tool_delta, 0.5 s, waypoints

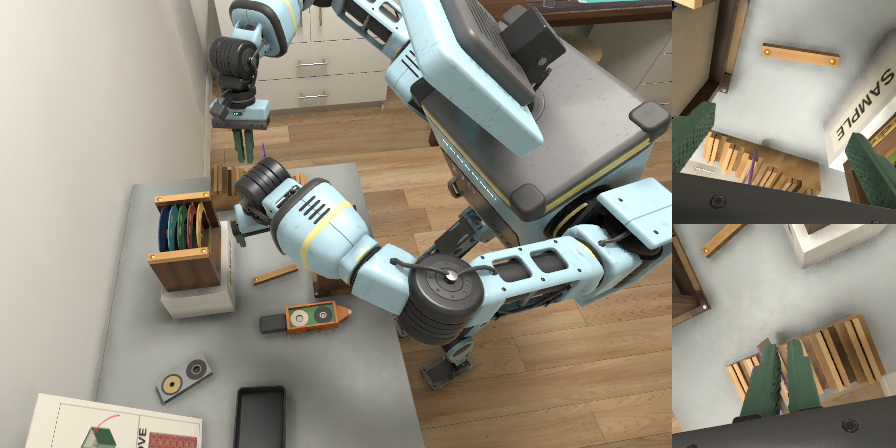R -188 671 672, -1 95 -31, -100 1 4, 8. L -118 707 493, -7 97 25, -96 1 -29, 110. Base. Camera 860, 1 81 59, 100 -1 0

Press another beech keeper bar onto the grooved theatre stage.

R500500500500500500501 L528518589496506490500
